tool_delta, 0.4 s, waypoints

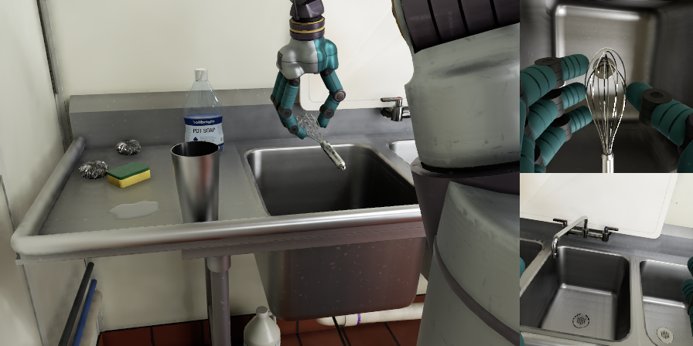R 789 135 881, -25 14 96, 95 -13 27, 202, tips 0 -119 232, 37 116 235, 0 116 235, -37 116 235. L 131 349 1164, 7 98 20, 97 -12 23, 48, tips 0 39 232, 37 -32 234, 0 -37 235, -37 -31 234. Camera 1385, 0 40 92, 100 0 0

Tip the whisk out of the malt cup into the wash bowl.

R500500500500500500500 L501519597514491481485t500484495i500506498m500513497r500504499
